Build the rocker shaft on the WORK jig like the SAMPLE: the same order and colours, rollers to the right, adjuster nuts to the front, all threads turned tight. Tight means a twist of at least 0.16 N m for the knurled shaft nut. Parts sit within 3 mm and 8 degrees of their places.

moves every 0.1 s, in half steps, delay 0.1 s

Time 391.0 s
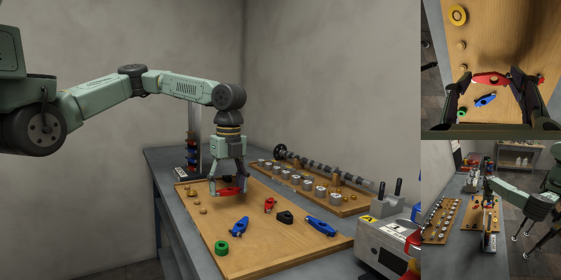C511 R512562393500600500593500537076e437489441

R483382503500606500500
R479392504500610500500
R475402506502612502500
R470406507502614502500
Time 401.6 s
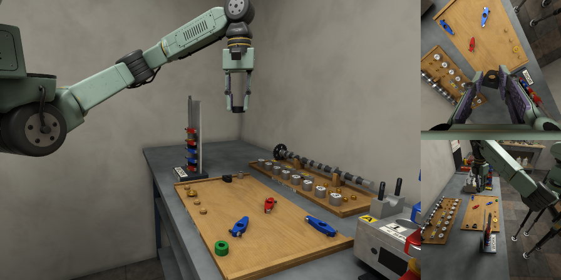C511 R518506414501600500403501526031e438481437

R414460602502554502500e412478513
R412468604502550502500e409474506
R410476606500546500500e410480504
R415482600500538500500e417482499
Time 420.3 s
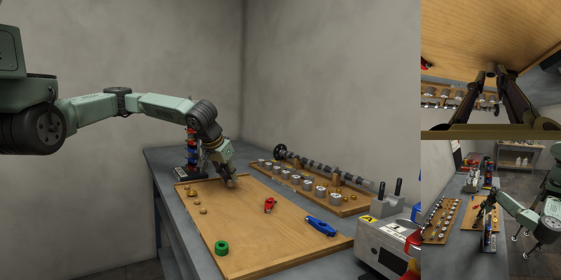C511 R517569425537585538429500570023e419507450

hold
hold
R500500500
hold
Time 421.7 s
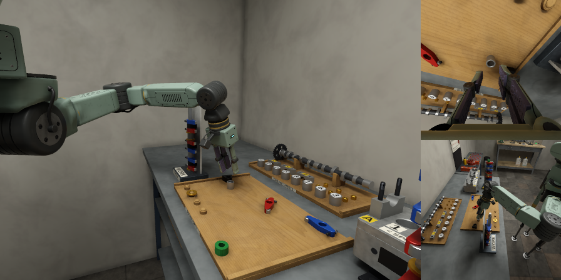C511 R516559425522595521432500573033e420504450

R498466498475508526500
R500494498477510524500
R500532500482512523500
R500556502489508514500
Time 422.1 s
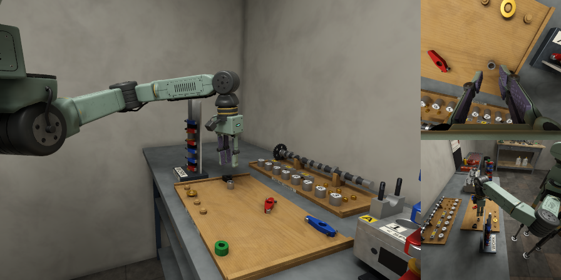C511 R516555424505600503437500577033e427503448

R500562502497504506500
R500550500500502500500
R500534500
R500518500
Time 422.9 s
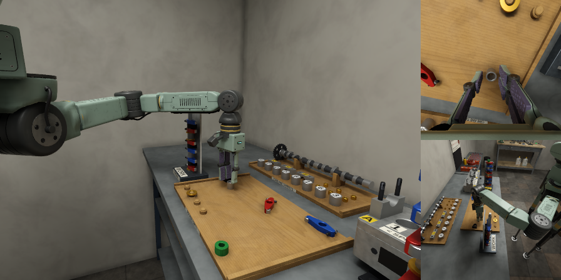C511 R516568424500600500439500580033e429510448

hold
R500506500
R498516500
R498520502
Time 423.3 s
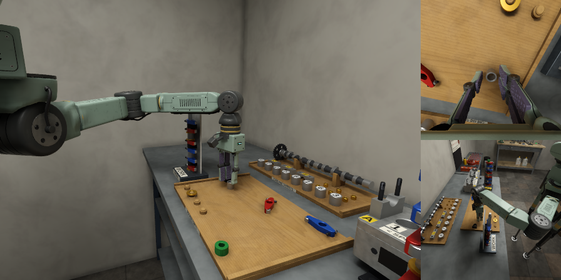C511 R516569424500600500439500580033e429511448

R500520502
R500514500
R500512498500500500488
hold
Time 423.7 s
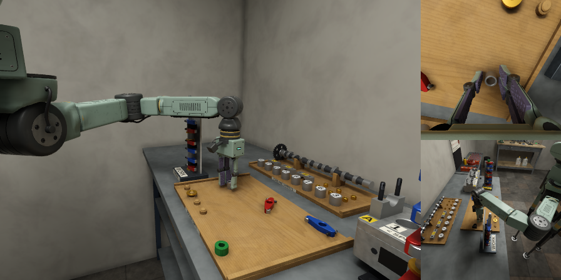C511 R516573424500600500439500580033e429512449

hold
hold
R500496502500500500493
R500480500
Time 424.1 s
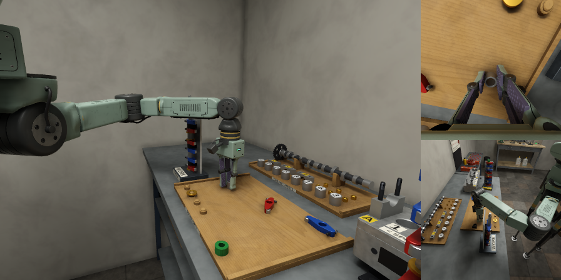C511 R516573424500600500439500580023e429513449

R500460500
R500432502
R499408506
R496386509
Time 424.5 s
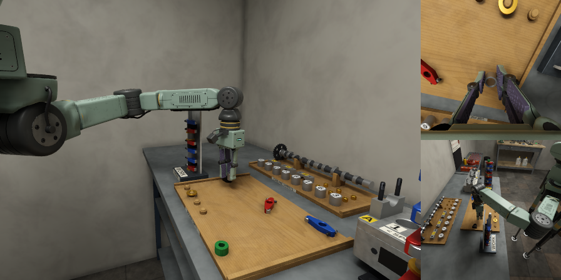C511 R516563425500600500439500579022e429509448

R491376515
R487374524
R486374532
R483378540
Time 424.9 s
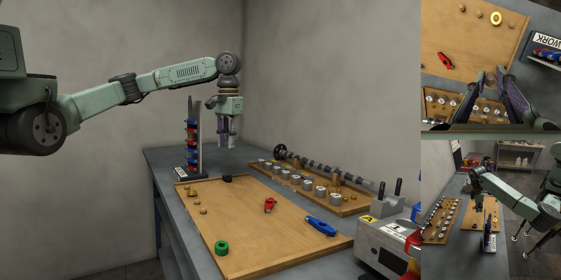C511 R514537429500600500439500580022e428497446

R480380543
R475384548
R470384552
R455392555
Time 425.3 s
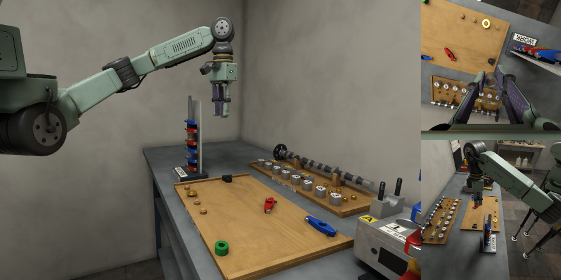C511 R509511438500600499439501580022e426485443

R441408556e466452484
R419438556e435460490
R403466554e413474496
R408492546e416492501
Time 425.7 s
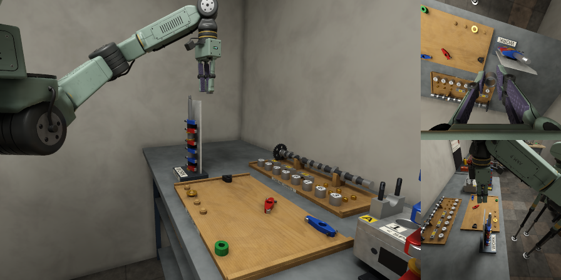C511 R495494450501600500439500580022e418475440

R425502541e435500500
R449506533
R467506525
R485504516
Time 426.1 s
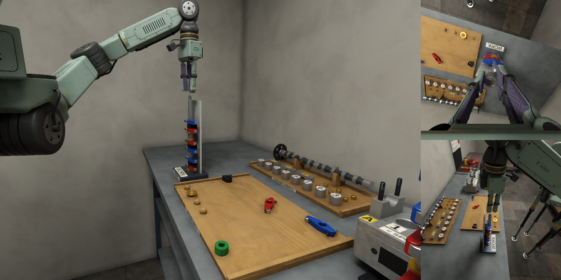C511 R481494458500600500439501580022e403475441

R495502507
R497500504
hold
R500500500
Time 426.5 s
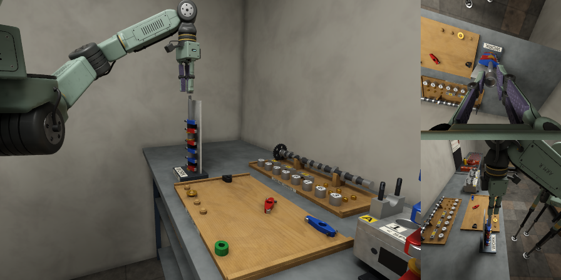C511 R479495460500600500439500580022e402475441

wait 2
R500504498
R498508498
R498514498
R498518500
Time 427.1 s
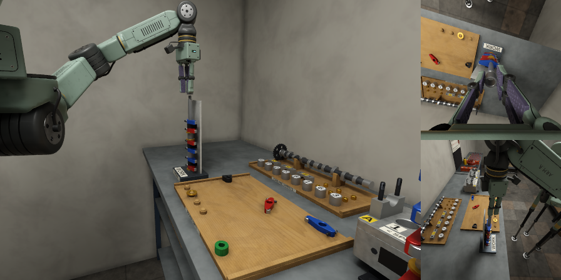C511 R479496460500600500439500580022e401476441

R500524500
R500528500
R500530500
R500528500
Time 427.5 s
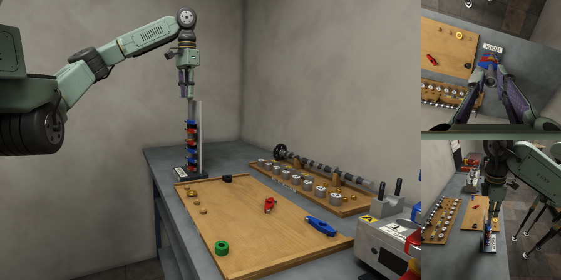C511 R479501460500600500439500579022e400478442

R500532500
R500538500
R500550500
R500560500
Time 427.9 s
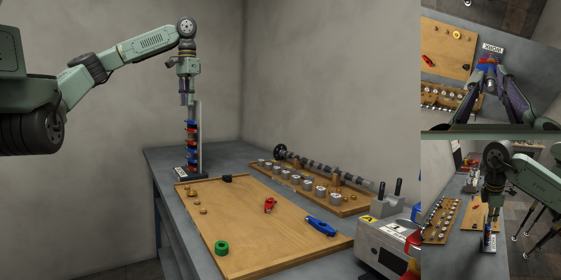C511 R479509460500600500439500580022e398482444

R500554500
R500538500500500500510
R500520500500500500509
hold
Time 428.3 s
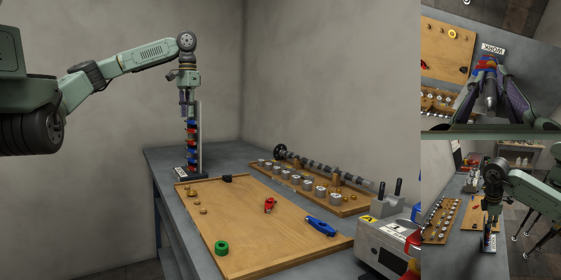C511 R479519460500600500439500580024e395487446

R500500500
hold
hold
R496482497
R485466493
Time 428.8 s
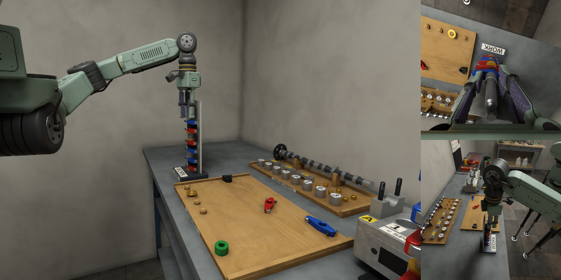C511 R479519460500600500439500580031e395488446

R454468475e458482486
R427482456500496500500e424488480
R423492433500482500500e415490474
R442498414500468500540e432484471
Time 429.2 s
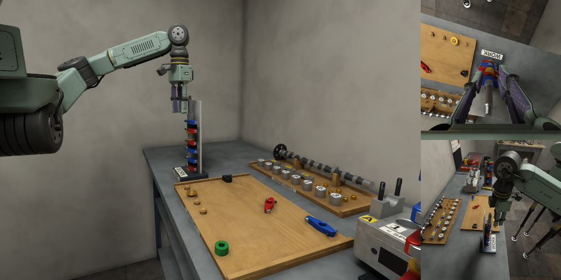C511 R470514455500600500438500579031e387485443

R503498407498454500540e485464479
R564494414498444502540
R603492425498436502540e595456503
R614492433498430500539e616482513
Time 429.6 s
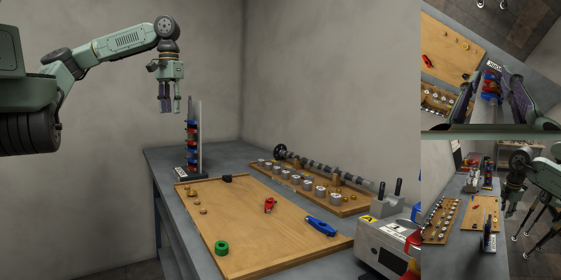C511 R469513437500600501417500556046e383478439

R617494436498426498500e625498515
R619498436498420500500e627496505
R615504438500418500500e623500496
R616508434500414498500e625510492
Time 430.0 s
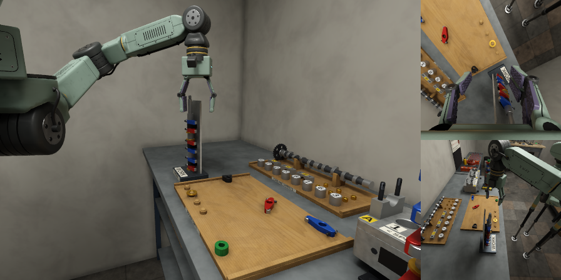C511 R493511423499600500400499506081e408475440

R612516433500414498500e617510483
R612522431500410498500e615510472
R609526428500410498500e610512463
R607530428500410498500e606510456
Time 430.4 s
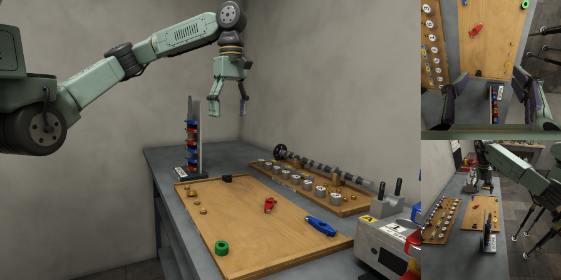C511 R517514409499600500416499446085e434476436

R605536426500412498500e606522452
R601542425500414498500e599524447
R597552424500418498500e590520439
R594558428500420498500e583518436
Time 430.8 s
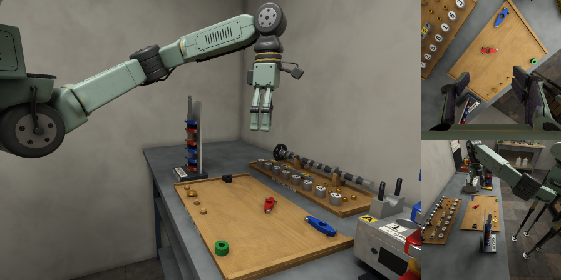C511 R538521393499600500465499406085e457480425

R590570431500424498500e578528437
R580582439500430498500
R569600445500436498500
R557608455500442498500
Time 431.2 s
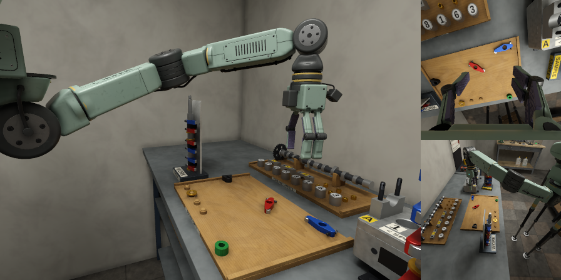C511 R556535378499600500519500402085e473485411

R543614467500454498500
R528614479500466498500
R516600491500480498500
R507576497
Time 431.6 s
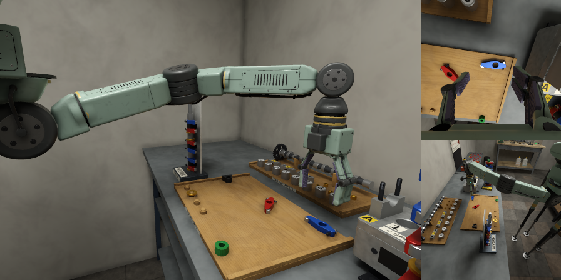C511 R566558371499600500552500414085e482496404

R502554498
R500536500
R500520500
R500508502
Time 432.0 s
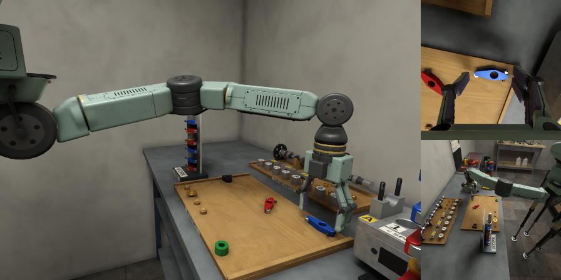C511 R567571370500600500554500416085e483502405

hold
R500502500
hold
R500500500
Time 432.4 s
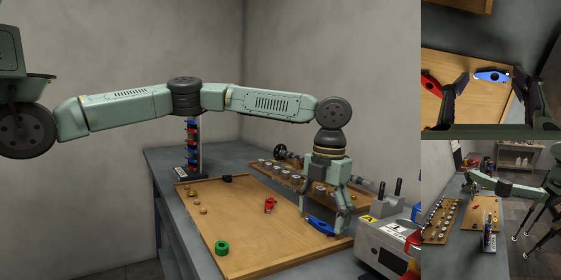C511 R567572370500600500554500416085e483502405

R500500500
R500504500500502500500
R500508498
R500510498
R500508500500500500491
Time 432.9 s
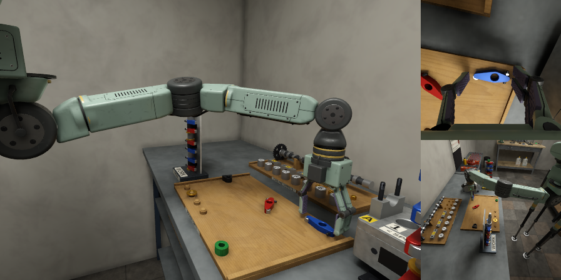C511 R567573370500600500554500416085e484503405

hold
hold
hold
R500496500500500500495
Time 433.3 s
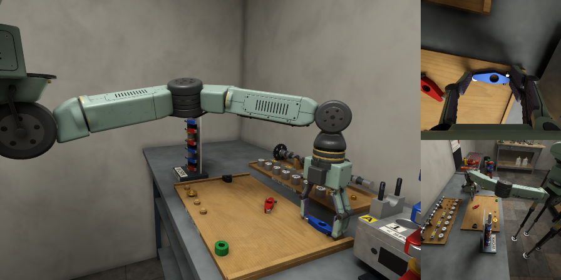C511 R567574370500600500554500416076e484503405

R500480500
R500458500
R493428505
R484404511500504500500
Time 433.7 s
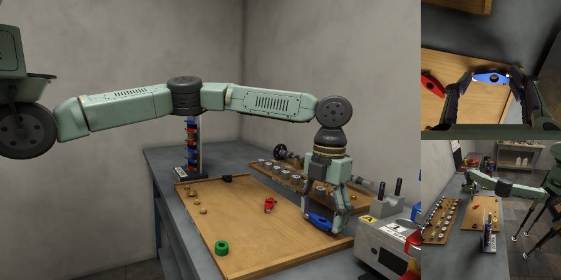C511 R567570370500600500554500416075e483501405

R467390523500520500500
R453388536500540500500
R439388544500556502500
R434396549500566502500
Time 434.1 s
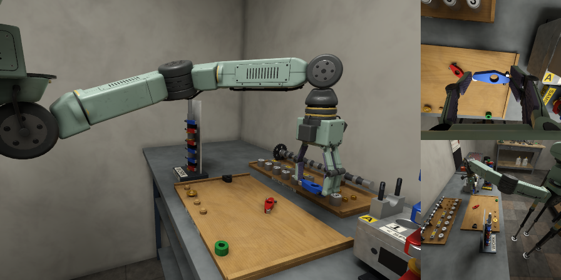C511 R560548375501600500541500409075e476490410

R427400554502578502500
R425404557502584502500
R421406557500592502500
R418408560500598502500
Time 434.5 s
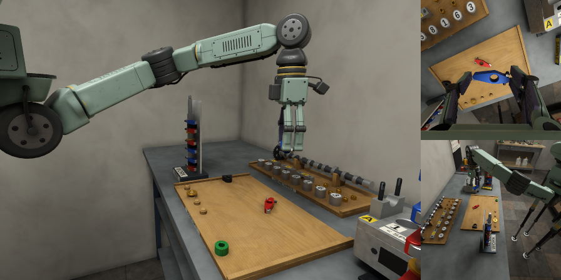C511 R546526386501600500489501401075e463481420

R416416562500600502500
R411420567500604502500
R406428568500606502500
R404438570502604502500
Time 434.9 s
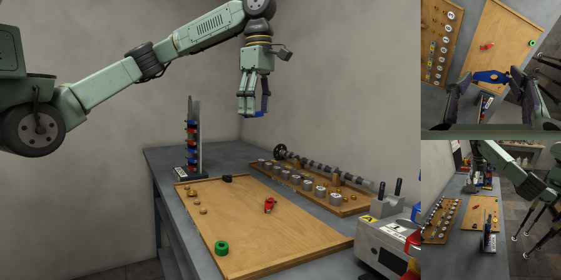C511 R528508399501600500425501433075e448477430

R399448573502604502500e418510540
R397460575500600502500e405494532
R392472578500600502500e388486524
R390482580500596502500e381486517
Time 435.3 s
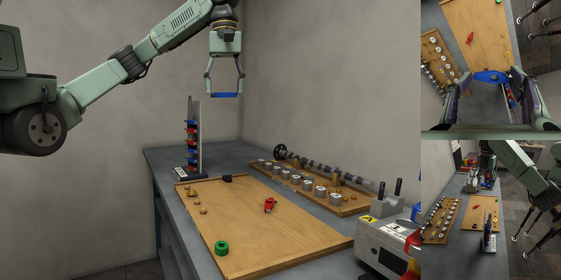C511 R507497414501600500400501502075e430477438

R393492584502588502500e382494511
R400498592500582502500e389496504
R416500605500574502500e409498498
R440502609500560502500e440498495
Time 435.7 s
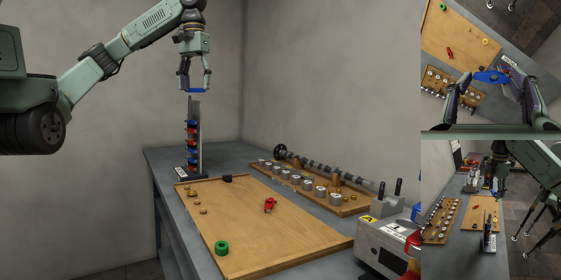C511 R485494432501600500422500562075e406476441

R473504605502544500500e476500498
R501504586502528500500e508502501
R515504564502514500500e522496500
R517504542
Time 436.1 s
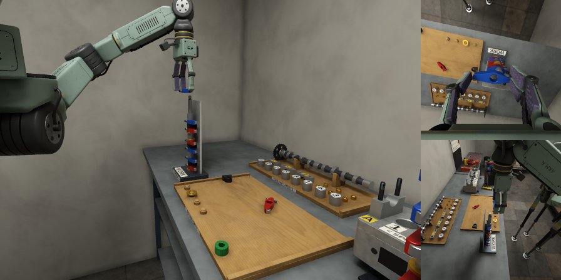C511 R478495453500600499447501585075e399476441

R512500523
R506500511
hold
R502500500
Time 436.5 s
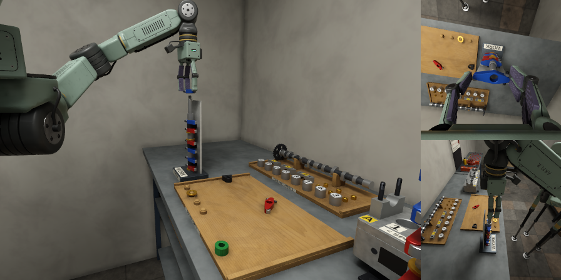C511 R480495459500600500449500586075e402475441

hold
hold
R502508500
R502516500
R500524500
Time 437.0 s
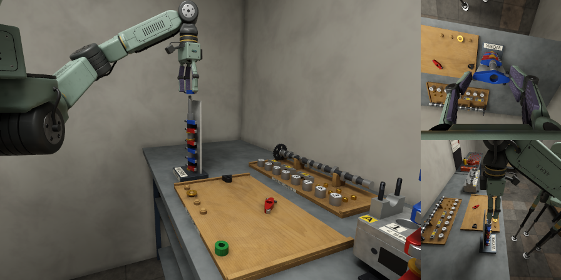C511 R481496459500600500449500586075e402476441

R500528500
R500530500
R500534500
R500540500
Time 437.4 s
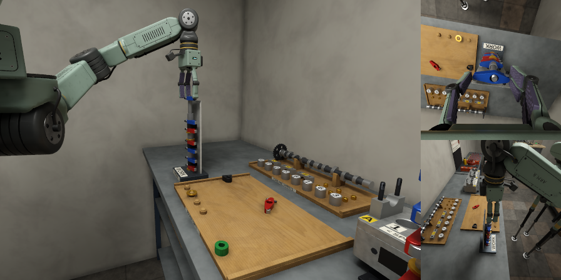C511 R481502459500600500449500586075e401479443

R500546500
R500546500
R500540500500500500510
R500524500500500500509
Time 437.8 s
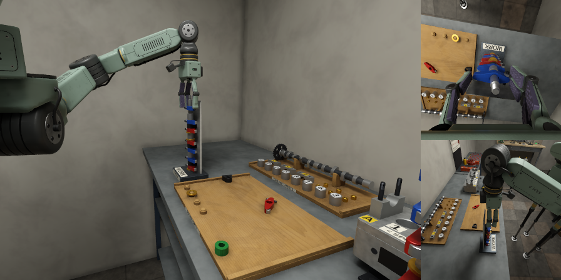C511 R481512459500600500449500586075e398483444

R500508500
hold
hold
hold
R494484497
